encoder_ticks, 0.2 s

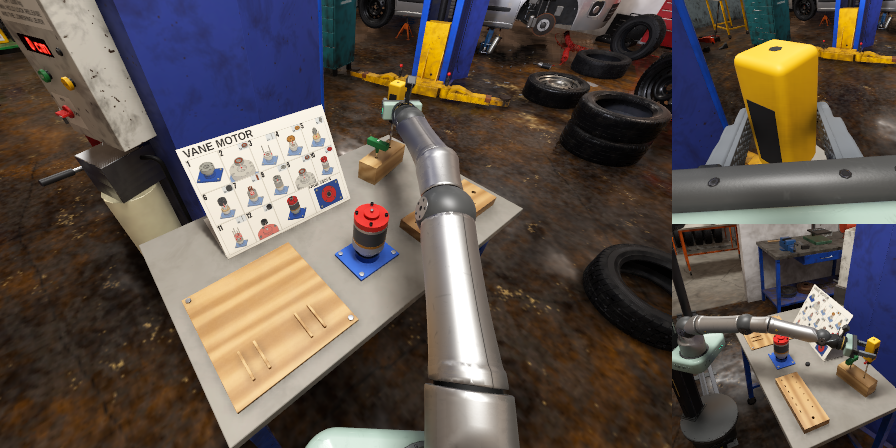R joints 5 70 17 29 -26 2 9, 990 -1 226, 98 5 -17, 5 -100 0, 55. Torso joints 489. Base. Head 2 45. Camera 14 153 645, 70 3 -71, 4 -100 0
2107,2841,2246,2382,1753,2073,2153,55,489,0,0,2048,2073,2562

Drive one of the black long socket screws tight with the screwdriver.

2108,2840,2248,2381,1752,2074,2152,45,489,0,0,2048,2071,2562
